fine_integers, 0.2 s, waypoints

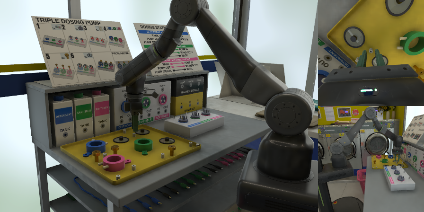R 647 -146 47, 1 0 -100, -62 78 0, 25. Base. Camera 93 826 418, 40 -88 -24, -91 -42 1
64652,-14612,4734,-10303,29615,-3,2521,0,0,0

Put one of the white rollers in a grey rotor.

64683,-14553,3564,-10369,29595,1,2521,-8,-8,-1
